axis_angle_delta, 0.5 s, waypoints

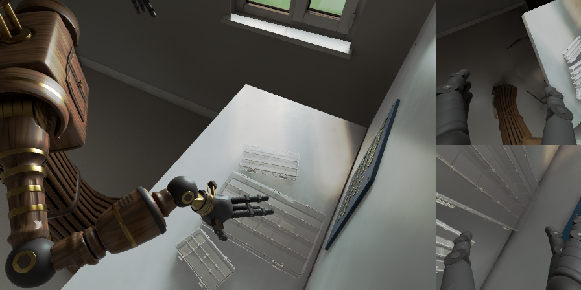R 576 -518 147, 65 -16 -74, 75 2 66, 126, tips 0 -76 145, 23 103 129, 0 74 147, -23 103 129. L 423 378 385, 30 -16 -94, 23 -94 24, 126, tips 0 76 145, 23 -74 147, 0 -74 147, -23 -74 147. Camera 413 -896 945, 16 65 -75, 97 -23 0

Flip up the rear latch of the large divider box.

right position: 3.2 -3.4 -2.3; rotation: -0.76 -0.63 -0.14 0.6; gripper: 10.4; thumb: 0.0 1.1 0.0; index: 0.0 0.0 0.0; middle: 0.0 -1.2 0.0; ring: 0.0 0.0 0.0
left position: 0.0 0.0 0.0
